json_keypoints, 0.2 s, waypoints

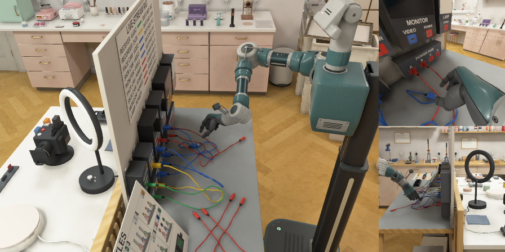R 536 4 74, 52 31 -80, 51 -86 0, 14, tips 15 26 124, 15 67 125, 7 43 74, -10 41 66, -21 39 60. Base. Camera 226 1165 972, 25 -77 -58, -96 -28 -3
{"arm": {"points": [473.8, -32.4, 170.2, 527.3, 18.9, 74.4, 544.7, -10.3, 74.4], "thumb": [14.9, 26.2, 124.5], "index": [15.4, 67.2, 125.0], "middle": [6.5, 43.3, 74.0], "ring": [-9.5, 40.7, 65.9], "little": [-21.2, 38.8, 59.7]}, "base": [0.0, 0.0, 0.000]}

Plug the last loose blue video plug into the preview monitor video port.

{"arm": {"points": [486.0, -25.5, 161.9, 539.1, 25.9, 66.1, 555.4, -0.4, 66.1], "thumb": [14.9, 30.2, 124.0], "index": [15.4, 64.7, 125.0], "middle": [6.5, 43.4, 73.7], "ring": [-9.5, 40.7, 66.1], "little": [-20.6, 38.8, 59.9]}}
